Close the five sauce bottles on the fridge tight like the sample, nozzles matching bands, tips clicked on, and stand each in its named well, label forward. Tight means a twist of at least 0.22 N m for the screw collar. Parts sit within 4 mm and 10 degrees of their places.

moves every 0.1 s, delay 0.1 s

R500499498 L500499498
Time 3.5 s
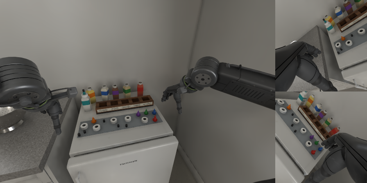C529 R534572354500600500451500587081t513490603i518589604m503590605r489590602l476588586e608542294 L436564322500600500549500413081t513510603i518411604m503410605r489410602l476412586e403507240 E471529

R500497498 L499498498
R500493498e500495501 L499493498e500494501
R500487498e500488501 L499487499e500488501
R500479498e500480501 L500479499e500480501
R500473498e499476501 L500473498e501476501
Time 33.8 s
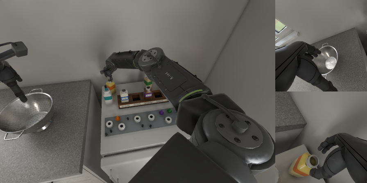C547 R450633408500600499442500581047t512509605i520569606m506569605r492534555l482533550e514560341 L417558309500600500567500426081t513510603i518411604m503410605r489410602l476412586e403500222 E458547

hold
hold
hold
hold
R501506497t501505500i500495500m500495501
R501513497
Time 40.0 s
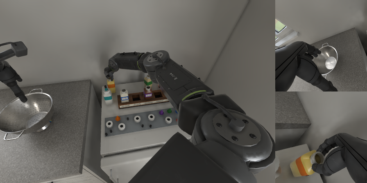C547 R455630407500600500435500576024t513521604i520558605m506557605r491534551l482534546e524559343 L417558309500600500567500426081t513510603i518411604m503410605r489410602l476412586e404500221 E458547

R566453489500530500500r500501498l500500498e569460506
R572453489500533500500e567466498
R573452489500534500500
R573453490499534500500r500501498l500501499
R572455490499534500500
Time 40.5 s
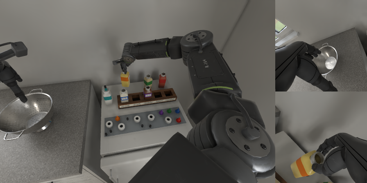C547 R484611404499600501476499597024t513521604i520558605m506557605r492535548l482534544e553545343 L416558309500600500567500426081t513510603i518411604m503410605r489410602l476412586e403500222 E458547

R573459490499534499500
R573470490499535499500
R573483490499535499500
R569500490499533499500
R563513491499530499500
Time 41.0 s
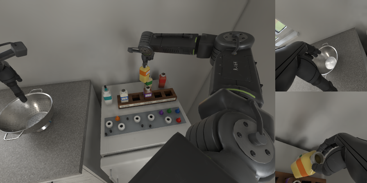C547 R512600401499600500522500598024t513521604i520558605m506557605r492536547l482535543e569544337 L416558309500600500567500426081t513510603i518411604m503410605r489410602l476412586e403500222 E458547

R558523492499527499500
R556528493500526499500
R557533492500527499500
R560537491500528499500
R555538491500526499500
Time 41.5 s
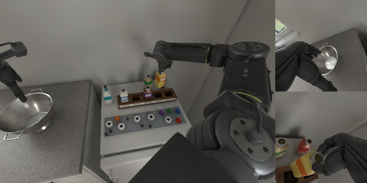C547 R537612398499600500559500581024t513521604i520558605m506557605r492536547l482535543e580549330 L416558309500600500567500426081t513510603i518411604m503410605r489410602l476412586e403500222 E458547

R546534493500521499500
R530525495500514499500
R518516496500508499500
R507507497500504500500
hold
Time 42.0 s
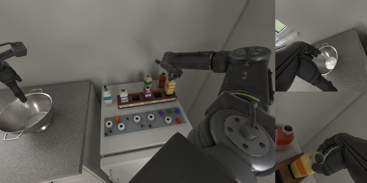C547 R553625396500600500577500563024t513521604i520558605m506557605r492536547l482535543e582551328 L416558309500600500567500426081t513510603i518411604m503410605r489410602l476412586e402500222 E458547

R500499498
R500498498
hold
hold
hold
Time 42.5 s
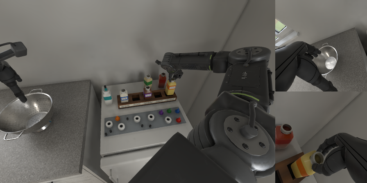C547 R553625396500600500578500563024t513521604i520558605m506557605r492536547l482535543e582551328 L416558309500600500567500426081t513510603i518411604m503410605r489410602l476412586e402500222 E458547

hold
R499498499
R498498499
hold
hold
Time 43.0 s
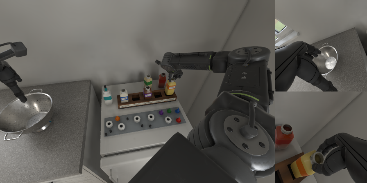C547 R553625396500600500578500563024t513521604i520558605m506557605r492536547l482535543e582551329 L416558309500600500567500426081t513510603i518411604m503410605r489410602l476412586e402500222 E458547

hold
R500500498500499500500t500517495m499492498l500501500
R500502498500498500500
R499504498500497500500
R499505499
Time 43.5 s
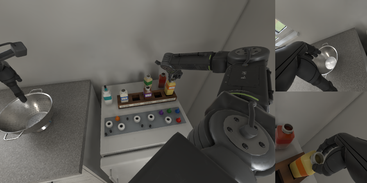C547 R553626396500600500577500564024t512521604i520558605m505558605r492536547l481535543e582552329 L416558309500600500567500426081t513510603i518411604m503410605r489410602l476412586e402500222 E458547

R499509499
R499514498e492499507
R499519498
R499521498
R499518498
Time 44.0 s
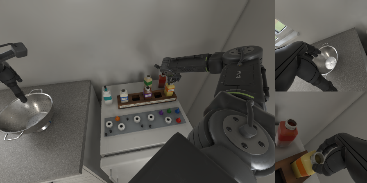C547 R552634396500600500576500565024t512521604i520558605m505558605r492536547l481535543e579552331 L416558309500600500567500426081t513510603i518411604m503410605r489410602l476412586e402500222 E458547

R500512498
hold
hold
hold
hold
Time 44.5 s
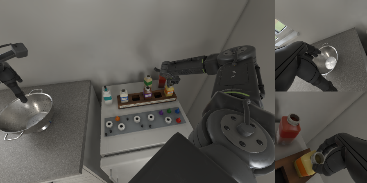C547 R552637396500600500576500565024t512521604i520558605m505558605r492536547l481535543e577553332 L416558309500600500567500426081t513510603i518411604m503410605r489410602l476412586e402500222 E458547

hold
R499500499500499500500t501508498i500495499m500496499
R500500498500498500500t501500500i500500501m500499500
R500499498t500499500i500501500m500501500
R500497498500498500500t500499500i500502500m500502500
R500488499t500498500i500502500m500502500
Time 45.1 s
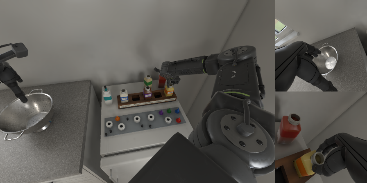C547 R552637397500600500575500566028t512519604i520559606m505559606r492536547l481535543e577553332 L416558309500600500567500426081t513510603i518411604m503410605r489410602l476412586e402500222 E458547

R499478501t500497500i500503500m500503500
R497477508t500492500i500508500m500508500r500500501l501498502
R495482518501499500500t500492500m500508500r500498505l500499502
R492492534500498500500r500499504l500498505
R489499548500497500500l500500503
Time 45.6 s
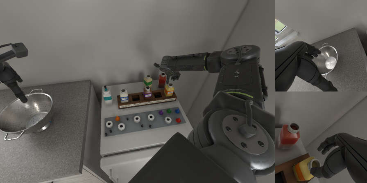C547 R551630401500600500574500567044t512511604i520567606m505568606r492534550l482534545e578552332 L416558309500600500567500426081t513510603i518411604m503410605r489410602l476412586e402500222 E458547

R486504557500497499500r500500502
R485506558501497500500l500500501
R488506547502497500500r500500502
R491504532r500500502l500500501
R496501516l501500501
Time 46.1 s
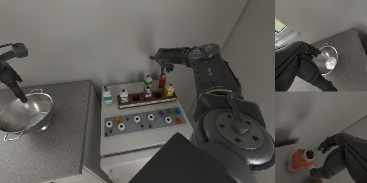C547 R546633424500600499571501571046t512510604i520568606m505569606r492534554l481533548e555558341 L416558309500600500567500426081t513510603i518411604m503410605r489410602l476412586e403500221 E458547

hold
Rr500500501
Rl500500501
Rr500499501
R499500498t501503500i500497500m500497500l500499501
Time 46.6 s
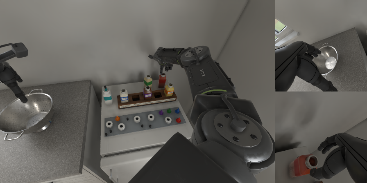C547 R545633426500600500571500571046t512510604i520568606m505569606r492534555l482533549e551559342 L416558309500600500567500426081t513510603i518411604m503410605r489410602l476412586e402500222 E458547

R499506498t501505500i500495500m500495500
R500513498t500505500i500495500m500495500
R500515498t500504500i500494499m500494499
R500513498500499500500t500504500i500494500m500494500
R500507498t500504500i500495500m500495500
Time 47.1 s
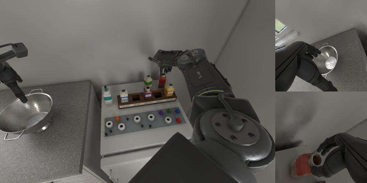C547 R545638426500600500571500571034t513515604i520561605m505562605r492533556l482532550e550562342 L416558309500600500567500426081t513510603i518411604m503410605r489410602l476412586e403500222 E458547

Rt500504500i500496500m500495500
Rt500504500i500494500m500495500
Rt500499500i500497500m500497500
Rt500506499i499497499m500497499r500500499
R499499497t501514497i499495498m500495497r500500498l501500498
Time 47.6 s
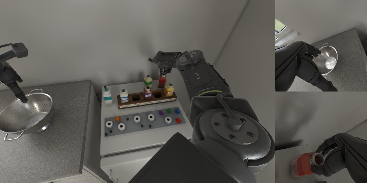C547 R545639426500600500570500572026t513517605i520556606m505556606r492533556l482532550e549563342 L416558309500600500567500426081t513510603i518411604m503410605r489410602l476412586e403500222 E458547

Rt502520495i499493498m500493497r500500497
R500499498500498500500t501518495i499492498l501500498
R500498498500484500500i499490497m500491497r500500498l501500498
R500498498500467500500r500500498e527488496
R500498498500454500500r500500498l500500498
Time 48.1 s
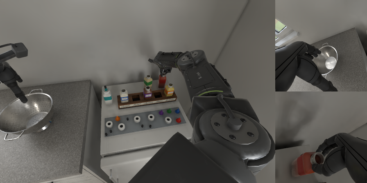C547 R545639426500600500558500582023t513520604i521556605m505556605r492533552l483533547e553561342 L416558309500600500567500426081t513510603i518411604m503410605r489410602l476412586e403500222 E458547

R501499497500450500500
R501499496500451501500r500500498l500500498
R501499497500453501500
R501498499501465501500
Rr500501498l500501499
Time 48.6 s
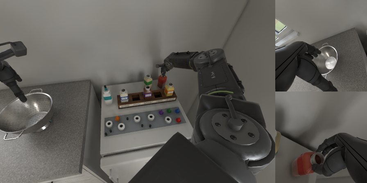C547 R545639426500600499493501600023t513520604i521555605m505556605r492533550l482533545e563560339 L416557309500600500567500426081t513510603i518411604m503410605r489410602l476412586e402500222 E458547

hold
hold
hold
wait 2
Rt501511498i499495499m500495499r500501500
R499498498500502500500t500502500i500499500m500499500r500501500
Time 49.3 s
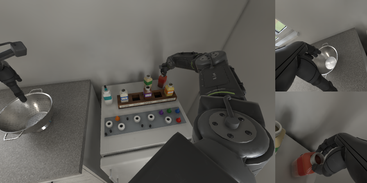C547 R545639426500600500487500599024t513520604i521555605m505556605r492534548l482534544e564561338 L416558309500600500567500426081t513510603i518411604m503410605r489410602l476412586e402500222 E458547

R499498498500503500500t500499500i500501500m500501500r500499500
R499499497500506500500t500499500i500501500m500501500r500499500
R499499497500519500500t500499500i500502500m500502500
R500499497500533500500t500498500i500503500m500502500
R500498498500545499500t500493500i500509500m500509500r500500501l500500501
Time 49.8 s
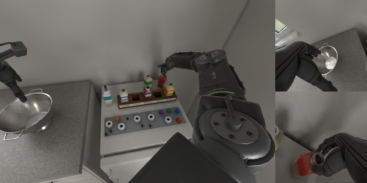C547 R545639426499600499506501600029t512517604i521559605m505559606r492534548l482534544e563559339 L416558309500600500567500426081t513510603i518411604m503410605r489410602l476412586e402500222 E458547

R500498499501555499500t500495500i499508500m500509499r500500503l500499502
R499497499501560499500m500506500r500499503l500499504
R499498498501546499500m500501500r499501504
R499499497500526499500r499501503
R500499497r500501503l500500501
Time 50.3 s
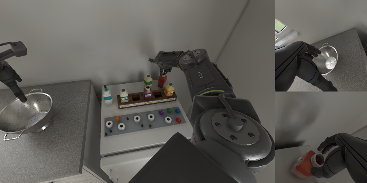C547 R545638426499600500569501573042t512512604i520566605m505567605r492534553l482533548e550562342 L416558309500600500567500426081t513510603i518411604m503410605r489410602l476412586e403500222 E458547

R501499497500502499500r500500502l500500501
Rl500500501
Rr500500501l501500501
Rt500503500i500497500m500497500l501500501
R500498497500499500500t500505500i500495500m500495500
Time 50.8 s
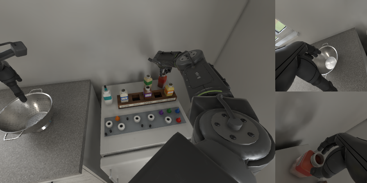C547 R545639426500600500570500571041t512513604i520566605m505566605r492534555l482532549e548563342 L416557309500600500567500426081t513510603i518411604m503410605r489410602l476412586e403500222 E458547

R501498497i500495500m500495500
R502498497t500504500i500495500m500495500
R502499497500501500500t500504500i500495500m500495500
Rt500504500i500495500m500495500
Rt500499500i500495500m500495500
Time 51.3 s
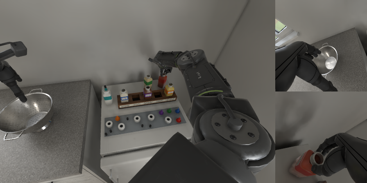C547 R546639426500600500570500571028t512518605i520558605m505559605r492534555l482532550e549562342 L416557309500600500567500426081t513510603i518411604m503410605r489410602l476412586e403500222 E458547

Rt500501500i500499500m500499500
Rt501508499i499497499m500497499r500500499
Rt502516496i499494498m500495497r500500497l500500498
R499497498t502520494i499491497m500492496
R499493497500498500500t501518495m500492497l501500498
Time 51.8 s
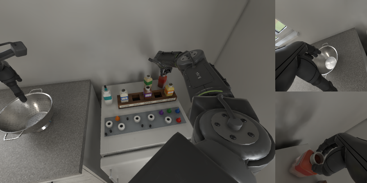C547 R546639426500600500570500571024t513520604i520557605m505557605r492534553l482533548e549562342 L416558309500600500567500426081t513510603i518411604m503410605r489410602l476412586e403500222 E458547

R499487496500495500500i498490497m500491497r500500498l501500498
R498476491500484500500r500500498
R495466484501472500500r500500498l500500498
R493458477500459501500
R491455472500450501500t502518495r500500498l500500498
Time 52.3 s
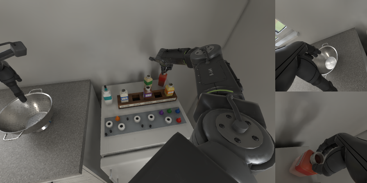C547 R544629422501600500548500588024t512520604i520557605m505557605r492534551l483533545e565554338 L416558309500600500567500426081t513510603i518411604m503410605r489410602l476412586e403500221 E458547

R490454471500444501500
R490455471500442501500
R490459471500442501500r500501498l500501499
R489464472500443501500
R490475474500446501500
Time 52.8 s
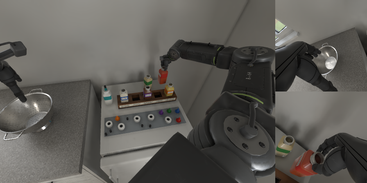C547 R540613412501600500475501597024t512520604i520557605m505557605r492534548l482533544e583551328 L416558309500600500567500426081t513510603i518411604m503410605r489410602l476412586e402500222 E458547

R491484476500451501500
R492493478500454501500
R492499478500455501500r499501499l500501500
R491510477500452501500
R490520475499450501500
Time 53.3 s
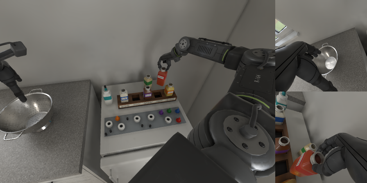C547 R537610401501600500413501550024t512520604i520557605m505557605r491535547l482534543e587551325 L416558309500600500567500426081t513510603i518411604m503410605r489410602l476412586e402500222 E458547

R490530476499452501500
R492535479499459501500e473504522
R494531484500470501500e477505518
R496521490500481501500e482503512
R498510494
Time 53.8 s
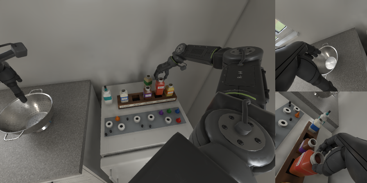C547 R534624393500600500400500497024t512520604i520557605m505557605r491536547l482534543e578553331 L416558309500600500567500426081t513510603i518411604m503410605r489410602l476412586e402500221 E458547

R499502496500496500500
R500499497
hold
hold
R500500499500501500500
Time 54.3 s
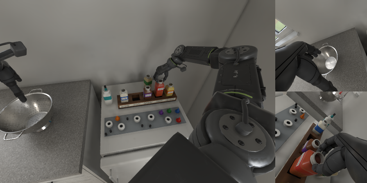C547 R533625393500600500400500493024t512520604i520557605m505557605r491536547l482534543e577553332 L416558309500600500567500426081t513510603i518411604m503410605r489410602l476412586e402500222 E458547

R500501499500502500500
R500503499
R500504499500502500500
R500509498
R500514498
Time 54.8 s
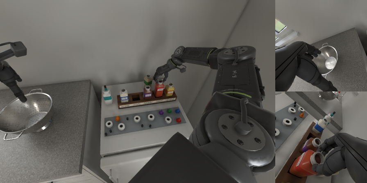C547 R534627393500600500400500495024t512520604i520557605m505557605r491536547l482534543e576553332 L416558309500600500567500426081t513510603i518411604m503410605r489410602l476412586e402500222 E458547

R500520498
R499522499
R499518499
R499511498
R500504498
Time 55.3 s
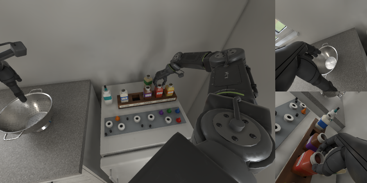C547 R533636393500600499400500496024t512520604i520557605m505557605r491536547l482534543e573557334 L416558309500600500567500426081t513510603i518411604m503410605r489410602l476412586e402500221 E458547

hold
hold
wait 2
R500499498t501509498i499495499m500495499
R500499498500499500500t500499500i500499500m500499500
R500498498500498500500i500501500m500501500
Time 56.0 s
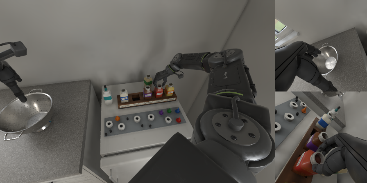C547 R533637393500600500400500496025t512520604i520557605m505557605r491536547l482534543e573557334 L416558309500600500567500426081t513510603i518411604m503410605r489410602l476412586e402500222 E458547

R500496498t500499500i500502500m500502500
R500488498t500499500i500503500m500502500
R499479500501501500500t500498500i500503500m500502500
R495477506501506500500t500492500i500508500m500509500r500500502l500500502
R490482516500514500500i500508500r500499503l500499503
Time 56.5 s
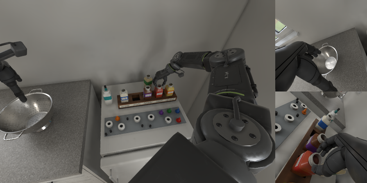C547 R533633394500600500400500495032t512517604i520561605m505560606r491536547l482534543e574555334 L416558309500600500567500426081t513510603i518411604m503410605r489410602l476412586e403500222 E458547

R481492531500526500500r500498504l501498503
R473499544500536500500r500499505l501499504
R468505552500543500500r500500503
R468507552501543500500r500501503l500500502
R474506542502536500500r500500502l500500502e464514513
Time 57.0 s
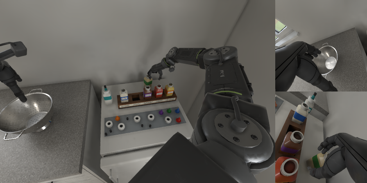C547 R524631410500600498408501538046t512510604i520568605m505568606r491534553l482533548e563557339 L416558309500600500567500426081t513510603i518411604m503410605r489410602l476412586e402500222 E458547

R481504529502526500500e472513508
R490501515
hold
R499499500501502500500
R500499499
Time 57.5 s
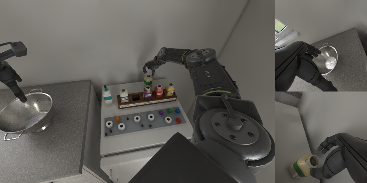C547 R518632420500600500422500563046t512510604i520568605m505568606r491534555l482533550e556560341 L416557309500600500567500426081t513510603i518411604m503410605r489410602l476412586e403500222 E458547

hold
hold
R500507498t501503500i500497500m500497500
R500513497t501505500i500495500m500494500
R500516497t500505500i500495500
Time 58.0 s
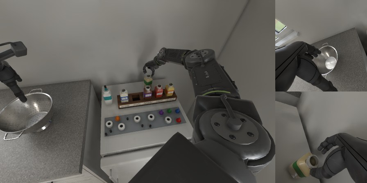C547 R518635420500600500423500564041t513512604i520566605m505565606r491534555l482533550e555562341 L416558309500600500567500426081t513510603i518411604m503410605r489410602l476412586e403500222 E458547

R500513498t500505500i500495500m500494500
R500508498t500504500i500495500m500494500
Rt500504500i500495500m500494500
Rt500504500i500495500m500494500
Rt500504500i500495500m500499499
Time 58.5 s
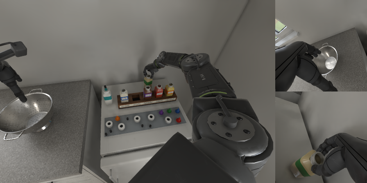C547 R518639420500600500423500564027t513518605i520558605m505557606r491534555l482533550e553565341 L416558309500600500567500426081t513510603i518411604m503410605r489410602l476412586e403500222 E458547

Rt500499500i500494500
Rt500506499i499497499m500495498
Rt501512497i499496498m500492498r500500498l500500498
R500499498500503500500t501513497l501500498
R500498498500516499500t501514497i499495499r500500498
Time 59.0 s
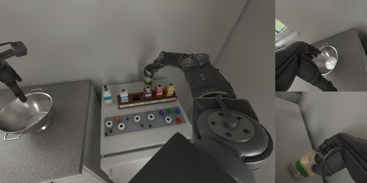C547 R518639420500600500423500564024t513519604i520557605m505556605r491534554l482533549e553565341 L416558309500600500567500426081t513510603i518411604m503410605r489410602l476412586e403500222 E458547

R500498498500531499500t501512497i499494499r500500498l501501498
R499498497500538500500t501513497m499493498r500500498
R498499497501537501500t502515496i499493498m499492497r500500498l500500498
R499498498501533501500t502518495i499492497m500491496r500500498l500500498e480472508
R500497499501524500500i499492498r500500498
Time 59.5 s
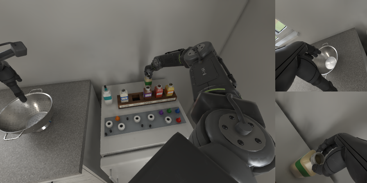C547 R517639420500600500461500592024t512520604i520556605m505555605r492534551l482533546e552553343 L416557309500600500567500426081t513510603i518411604m503410605r489410602l476412586e403500222 E458547

Rm500491497r500500498l500500498
R500497498500505500500t502515496i498493498m499492497r500501498
Rt502512498i498495499m500493498r500501498l500501498
Rm500493498
R500498497r500501499
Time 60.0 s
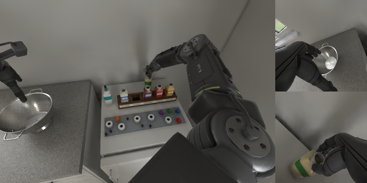C547 R518639420500600500472500596024t513519604i520557605m505556605r492535548l482534543e550550343 L416557309500600500567500426081t513510603i518411604m503410605r489410602l476412586e403500221 E458547

Rt500512497l500501500
Rt500507498i500496499m500496498
R500498498500499500500t500501500i500499500m500499500l500499500
R500498498500498500500t500499500i500501500m500501500r500499500l500499500e504507499
R500498498500497500500t500499500i500502500m500502500e506508498
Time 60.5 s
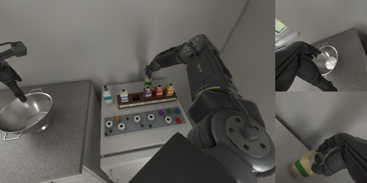C547 R518639420500600500471500596027t513518605i520558606m505556606r492535547l481534543e551551343 L416558309500600500567500426081t513510603i518411604m503410605r489410602l476412586e403500222 E458547

R499499497500492500500t500499500i500502500m500502500e510514497
R499499497500481500500t500498500i500503500m500503500
R500499497500470500500t500494500i500507500m500508500r500500502l501500501
R501498498500461500500i500507500m500508500r500499505l501500503
R502498499501458501500l500499502
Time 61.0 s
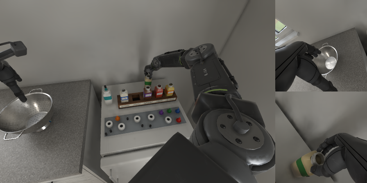C547 R517639420501600499444502583039t513513605i520565606m505565606r492534550l482534544e556560341 L416557309500600500567500426081t513510603i518411604m503410605r489410602l476412586e403500222 E458547

R501498498501468502500t500499500l500499504
R500499497501482502500r500500502
Rl501500503
Rr500500502
Rr500500502l500500502
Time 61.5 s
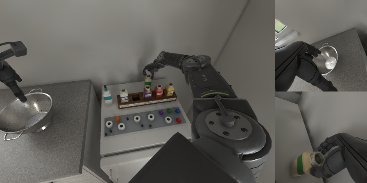C547 R518638420500600500423500564042t513512605i520567606m505567606r492534554l482533549e554566340 L416557309500600500567500426081t513510603i518411604m503410605r489410602l476412586e403500222 E458547

hold
hold
R500499498500499500500t500505500i500495500m500494500
hold
R499498498t500505500i500494500m500494500
R499498498500501500500t500505500i500494500m500494500
